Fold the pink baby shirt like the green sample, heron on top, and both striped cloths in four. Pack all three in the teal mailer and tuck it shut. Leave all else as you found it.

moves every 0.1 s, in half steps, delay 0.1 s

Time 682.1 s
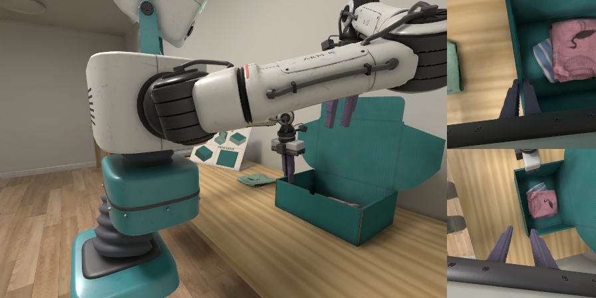C511 R578514406499598521598496522040e562482327 L568577470513599509555500416009e486515483

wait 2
L492500499
L482500500
R500500500 L466500499
L453500500
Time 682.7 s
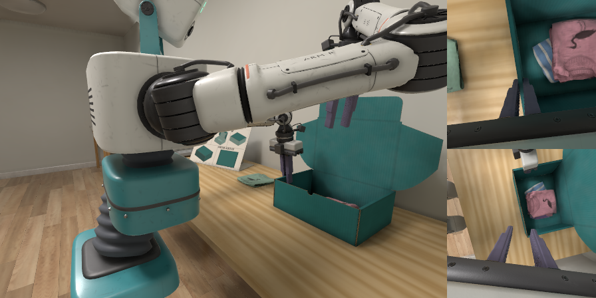C511 R578514406499598521597496522040e562482327 L564577470513599509555500417010e483516486

L448500499
L448500499
L448500499
L448500499
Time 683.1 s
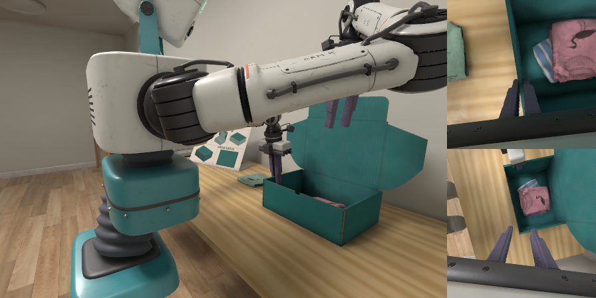C511 R578514406499598521598496522040e562482327 L552577470513599509555500417010e475519494

L446500497
L446500497
L448500499
L448500499
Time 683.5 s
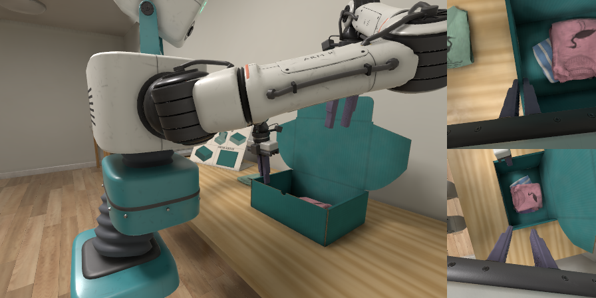C511 R578514406499598521598496522040e562482327 L541577470513599509555500417010e467520500

L448500499
L448500499
L448500499
L448500499
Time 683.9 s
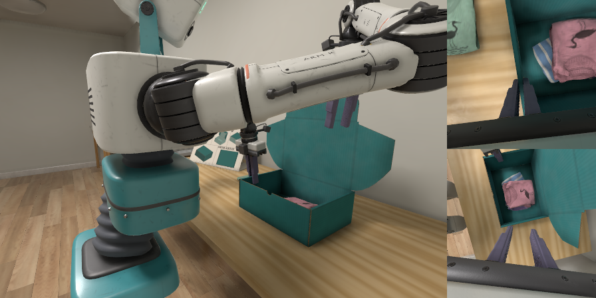C511 R578514406499598521598496522040e562482327 L529577470513599509555500417010e458521505

L448500499
L448498499
L448498499
L450500499500502500500
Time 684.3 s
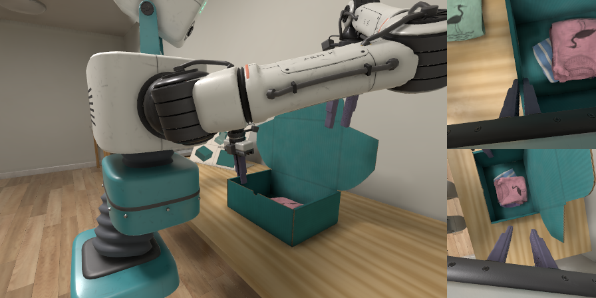C511 R578514406499598521598496522040e562482327 L517577470513599509555500417010e449522509

L463500499
L477500498
L489498499
hold
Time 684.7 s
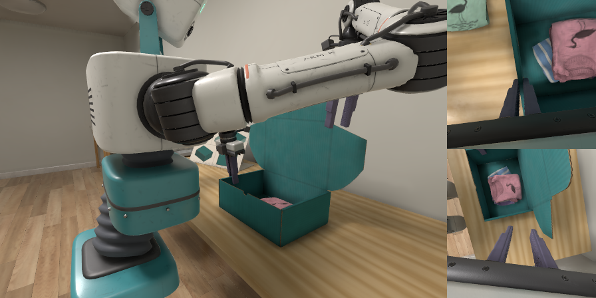C511 R578514406499598521598496522040e562482327 L511577470513599509555500416009e444521511

hold
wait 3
L503500500
hold
hold
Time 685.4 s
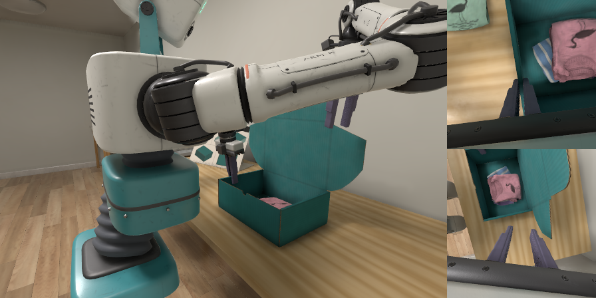C511 R578514406499598521598496522040e562482327 L512577470513599509555500416009e444521511

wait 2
R501500502
R507500502500496500500
R515500506500490500500
R529500513500482500500
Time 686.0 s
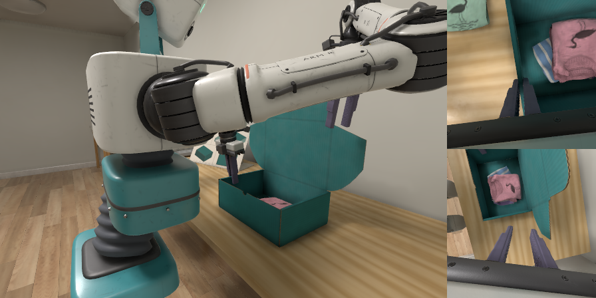C511 R580514407498598521597496525040e562482329 L512577470513599509555500416009e444521511

R542500520498476501500e498486535
R547502523498474501500e494478541
R546500525497474500500
R547506526497476500500
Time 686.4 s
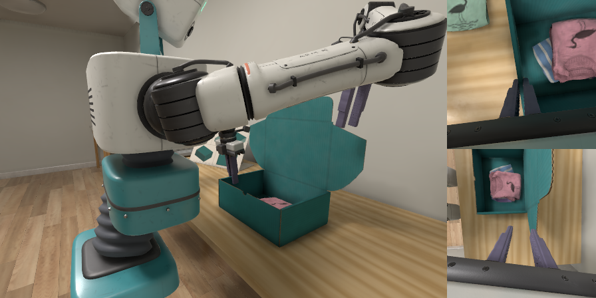C511 R588514411493598519591498541040e562479335 L512577470513599509555500416009e444522511

R546514527497478503500 L500498500
R531524519498484501500
R513530510500492500500
R502540506
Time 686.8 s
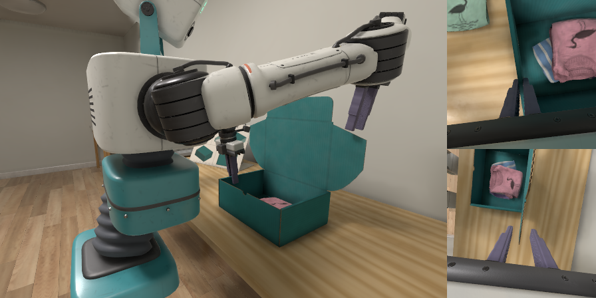C511 R596519416489598516584501554040e561479349 L512577470513599509555500416009e445521511

R496548508500500500494
R495542507
R497526505
R498512501
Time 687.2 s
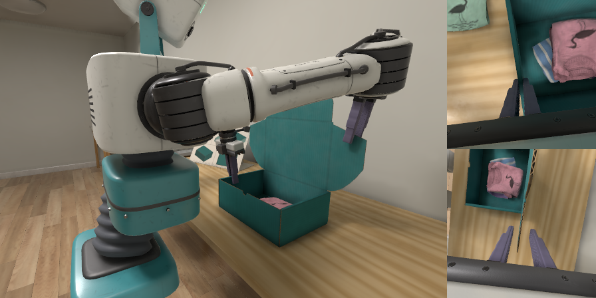C511 R596527417489598516584501554034e562484348 L512577470513599509555500416009e445521511

hold
R500500500
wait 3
R500500500500500500496
hold
hold
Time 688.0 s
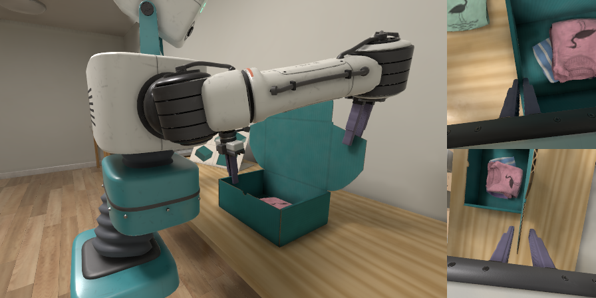C511 R595528417489598516584501554031e562484347 L512577470513599509555500416009e445521511

R500500500500500500496
hold
R500500500500500500496
hold
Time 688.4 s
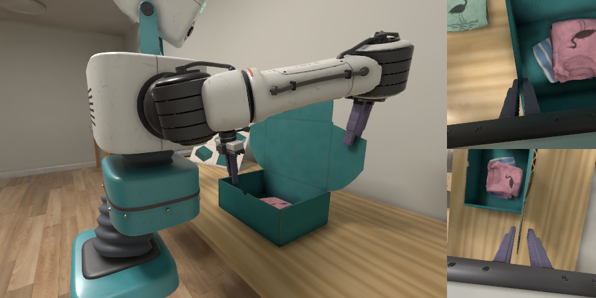C511 R596528417489598516584501554023e562484348 L512577470513599509555500416009e445521511

R500500500500500500496
hold
R500500500500500500496
hold
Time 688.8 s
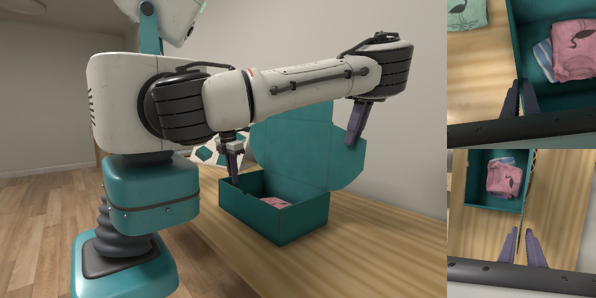C511 R596528417489598516584501554015e562484348 L512577470513599509555500416009e445521511

R500500500500500500496
hold
R499500498500500500497
hold
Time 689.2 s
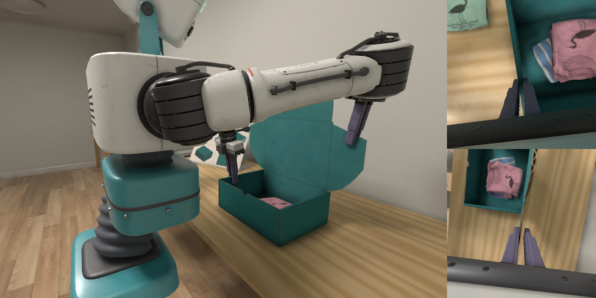C511 R595528417489598516584501554006e562484347 L512577470513599509555500416009e445521511

R500500500500500500497
hold
hold
hold
hold
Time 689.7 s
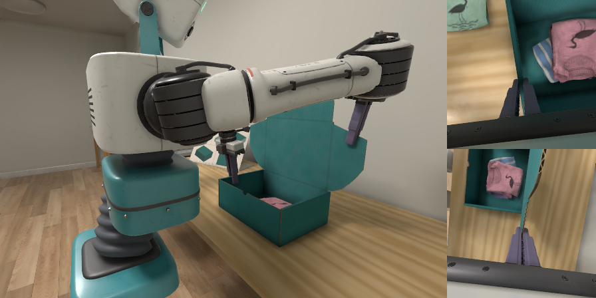C511 R595528417489598516584501554002e562484348 L512577470513599509555500416009e445522511

R499500498502504499506
R495500497500510497500
R491500495500518500500
R488500492500526500500
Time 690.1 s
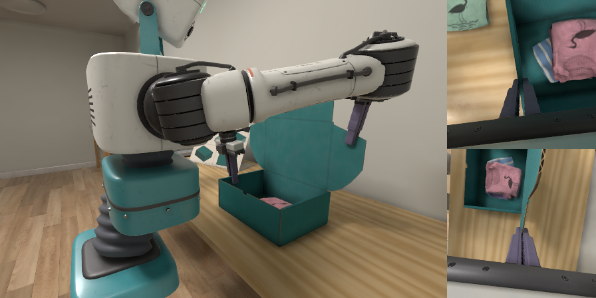C511 R595528417490598517587500550002e563484346 L512577470513599509555500416009e445522511

R486500493500528500500
R486500493500528500500
R485500494500530500500
R485500494500530500500
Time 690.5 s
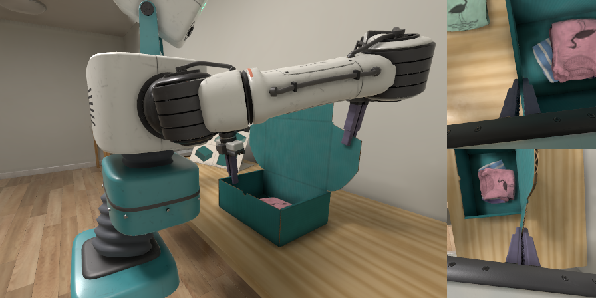C511 R591528415495598519596500528002e563485338 L512577470513599509555500416009e445521511

R486500496500530500500
R486500499500530500500
R486500499500530500500
R486500499500528500500
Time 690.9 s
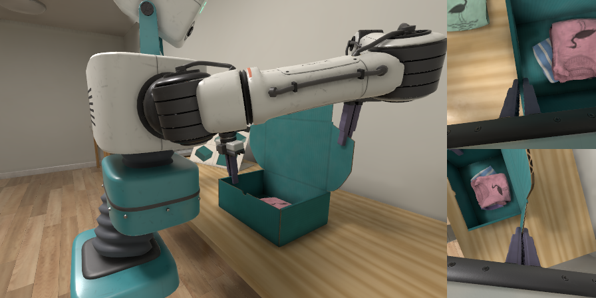C511 R588528414499598519600499506003e563485334 L512577470513599509555500416009e445521511

R486500501498528501500
R486500501498530501500
R484500503500530500500
R484500503500530500500
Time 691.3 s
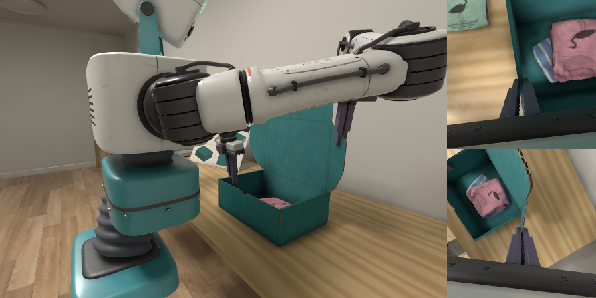C511 R585528415503598519599500484003e563485333 L512577470513599509555500416009e445521511

R487500503500528500500
R487500503500528500500
R485500504500530500500
R485500507500530500500
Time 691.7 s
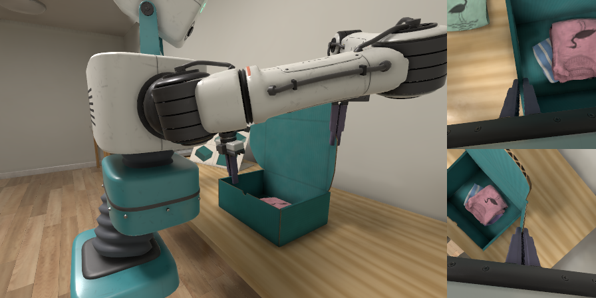C511 R581528415507598518593500463003e563484333 L512577470513599509555500416009e445521511

R485500507500528500500e498488507
R488500507500528500500e497484505
R488500507500528500500e498490510
R486500509500528500500
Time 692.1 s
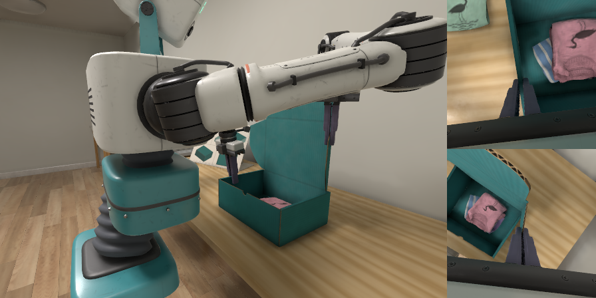C511 R579528417511598516583500444002e563481334 L512577470513599509555500416009e445522511

R488500510500530500500
R488500510500530500500
R490500510500528500500
R490500510500528500500
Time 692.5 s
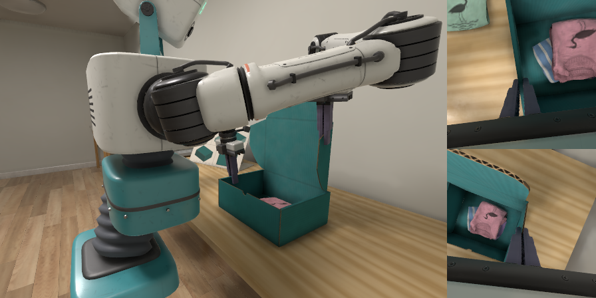C511 R576528419514598513568500427002e562480338 L512577470513599509555500416009e445522511

R490500510500528500500
R490500513500528500500
R492500512500528500500
R492500512500528500500
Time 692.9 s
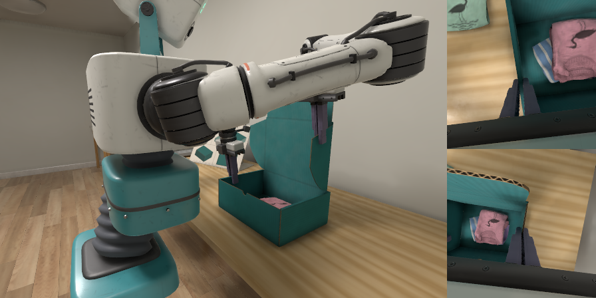C511 R574528422517598510551500414002e562478342 L512577470513599509555500416009e445522511

R493500514500528500500
R493500514500528500500
R495500509500520500500
R498500507500512500500
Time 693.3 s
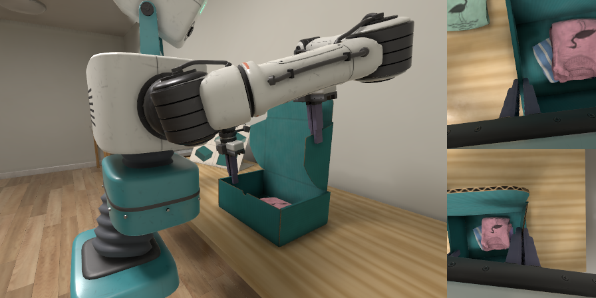C511 R573528424518598506533500406002e561477347 L512577470513599509555500416009e445522511

hold
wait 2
R500500500500500500540
R500500500500500500540
R500500500500500500540
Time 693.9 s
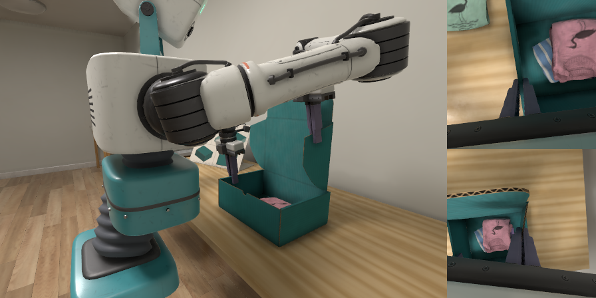C511 R573528425518598506531500405004e561477347 L512577470513599509555500416009e445522511

R500500500500500500540
R498500501500500500540
R498500501500500500540
R500500500500500500537
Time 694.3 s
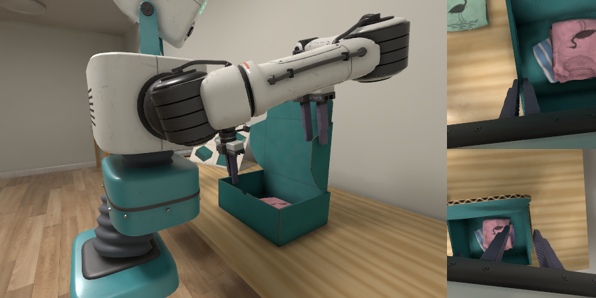C511 R573528425518598506531500405074e561477348 L512577470513599509554500416009e445522511

hold
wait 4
R499500498500500500538
hold
hold
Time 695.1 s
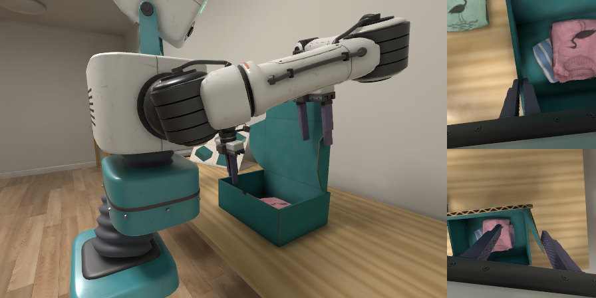C511 R573528425518598506531500405090e561477347 L512577470513599509554500416009e445522511

hold
hold
hold
hold
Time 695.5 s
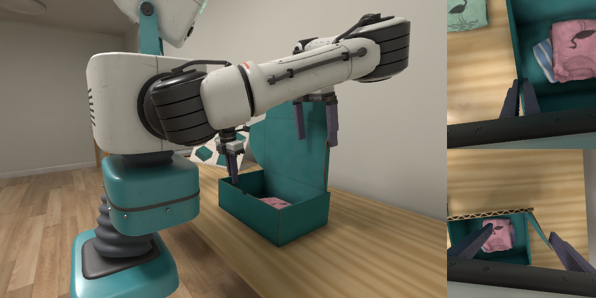C511 R573528425518598506531500405128e561477347 L512577470513599509554500416009e445522511

hold
R500500500500498500496
R499500496502494499500
R501500492502486499500
R503500487500480497496
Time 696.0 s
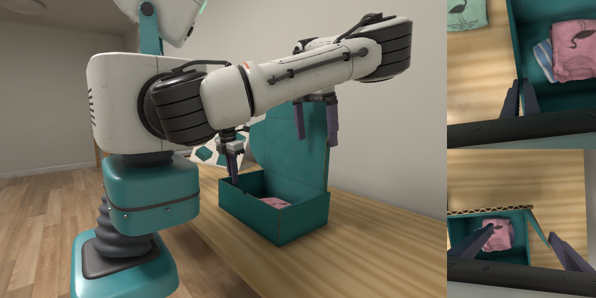C511 R573528424518598507536500407124e561478345 L512577470513599509554500416009e445522511

R501502486502478496500
R501502486503476497496
R504500486502476499500
R505500488499478498496
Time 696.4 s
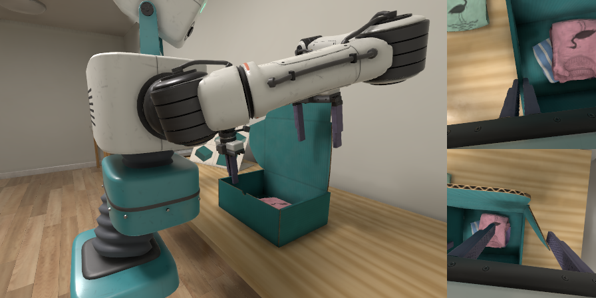C511 R573528421519597512553500415117e562479339 L512577470513599509554500416009e445522511

R505502491499478498500
R505502491500478500496
R507500489500478500500
R507500489499478498496
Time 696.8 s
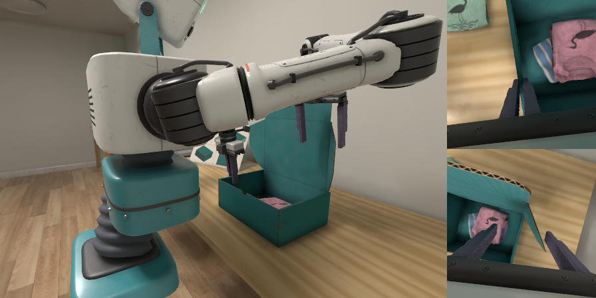C511 R575528418517597515566500425109e562480335 L512577470513599509554500416009e445522511

R505500491499478498500
R508500491500478500496
R509500492500476500500
R509500492499478498496
